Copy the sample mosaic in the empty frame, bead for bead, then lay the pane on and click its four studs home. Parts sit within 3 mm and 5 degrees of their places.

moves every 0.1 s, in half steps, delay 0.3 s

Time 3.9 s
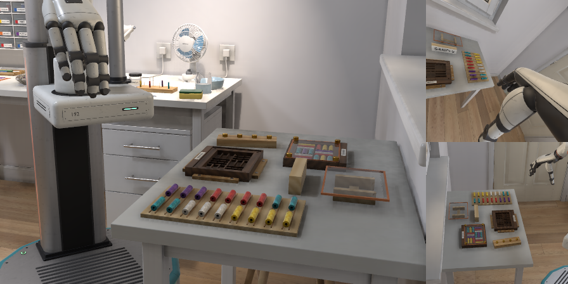C516 R437546510499600500549500413136t521485675i530648677m506649678r482650673l460647646e403438629

hold
B502500506
B507499520
R500500500 B514498537
B520498550
B523498558
B523498560
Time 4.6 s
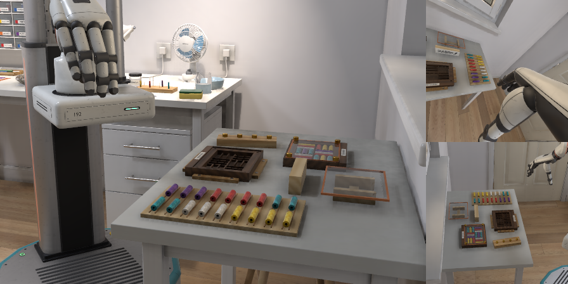C516 R443545510500600500552500415136t521484675i530648677m506649678r482650673l460647646e404438628

B520499553
B515499541
B508499523
hold
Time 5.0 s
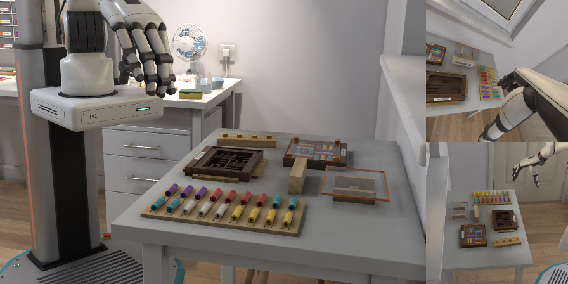C516 R468546511499600500566500425136t521484675i530648677m506649678r482650673l460647646e409438621

hold
hold
hold
hold
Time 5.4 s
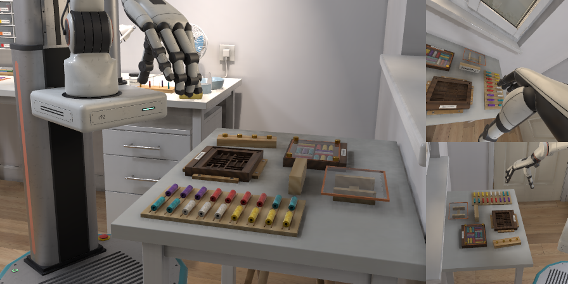C516 R477546513499600500571501429136t521484675i530648677m506649678r482650673l460647646e413438618

R500502500
R500512500e500512500
R498524500e500526502
R498536502e500538500
R500544500e502540498
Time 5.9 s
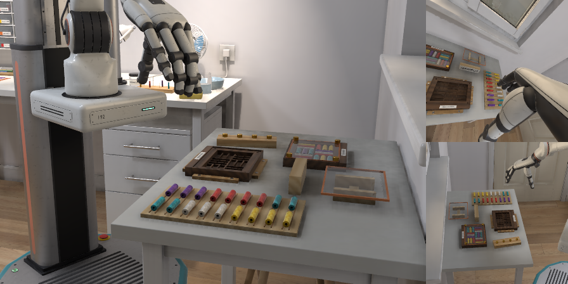C516 R477546513499600500571500429136t521484675i530648677m506649678r482650673l460647646e413438618

R500552500e501542496
R498546500e502542498
R498540500e500540500
R500538500e500540500
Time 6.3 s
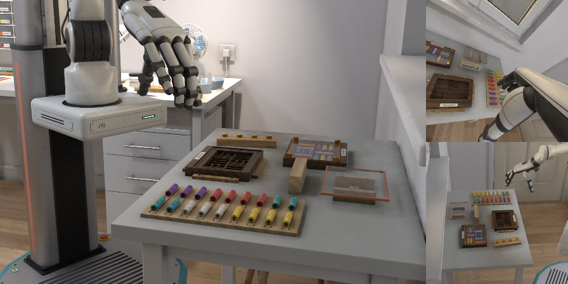C516 R477554513499600500571500429136t521484675i530648677m506649678r482650673l460647646e413445618

R500540502e500542500
R498540502e500542502
R498538500e500540502
R500540500e500540500
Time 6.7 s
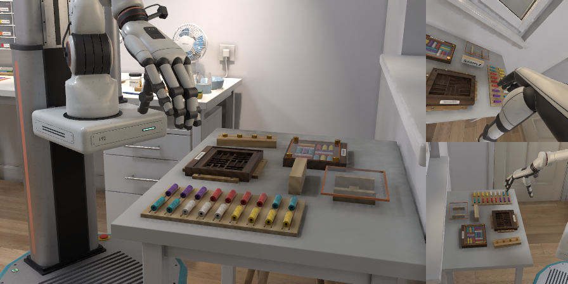C516 R477564513499600500571500429136t521484675i530648677m506649678r482650673l460647646e413454618

R500540500e500540500
R498538500e500540502
R498538500e500540500
R500534500e498540502
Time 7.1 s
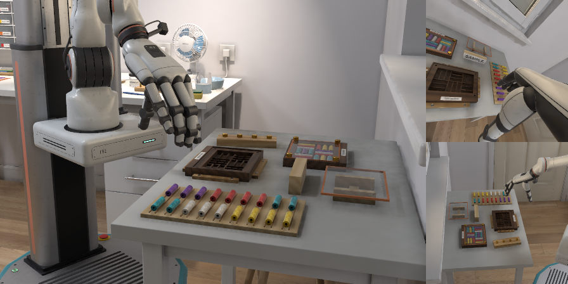C516 R477573513499600500571500429136t521484675i530648677m506649678r482650673l460647646e413463618

R500526500e497542507
R500512500e497526507
hold
hold
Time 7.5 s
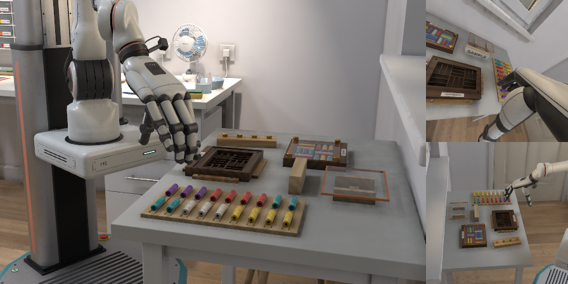C516 R477582513499600500571500429136t521484675i530648677m506649678r482650673l460647646e413472618

hold
hold
hold
Ri499500500m500497500
